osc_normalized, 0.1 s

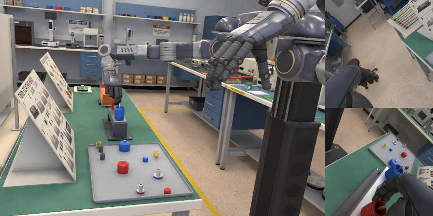R 478 -462 976, -1 0 -100, -17 98 1, 25, tips 16 26 124, 24 66 125, 6 66 125, -10 40 63, -21 39 57. L 362 379 1226, 0 0 -100, -100 0 0, 96, tips 15 12 123, 21 -106 124, 4 -106 125, -13 -107 122, -28 -104 102. Base. Camera 664 867 1314, -29 -92 -26, -96 28 8

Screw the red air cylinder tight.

[0.000, 0.000, 0.000, 0.001, 0.000, -0.139, 0.78, 0.000, 0.000, 0.000, 0.000, 0.000, 0.000, 0.000, 0.000, 0.000, 0.000, 0.000, 0.000, 0.000, 0.000, 0.000, 0.000, 0.000, 0.000, 0.000, 0.000, 0.000, -1.00, 0.000, 0.000, 0.000, 0.000, 0.000, 0.000, 0.000, 0.000, 0.000, 0.000, 0.000, 0.000, 0.000, 0.000, 0.000, 0.000, 0.000, 0.000]
